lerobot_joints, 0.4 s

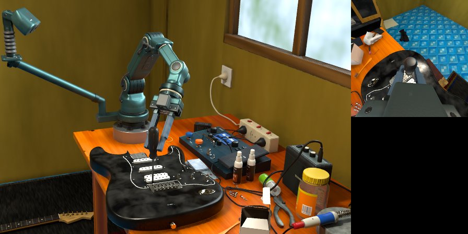R joints -8 35 84 -51 45 86, 455 -92 884, 47 -49 -73, -72 -69 0, 26. Camera 1474 -485 1359, -86 38 -34, 40 92 3
{"j1.pos": -7.9, "j2.pos": 34.8, "j3.pos": 83.7, "j4.pos": -50.7, "j5.pos": 45.4, "j6.pos": 85.8, "grip.pos": 33}

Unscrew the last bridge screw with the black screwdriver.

{"j1.pos": 1.8, "j2.pos": 25.6, "j3.pos": 98.8, "j4.pos": -38.3, "j5.pos": 18.8, "j6.pos": 49.8, "grip.pos": 0}
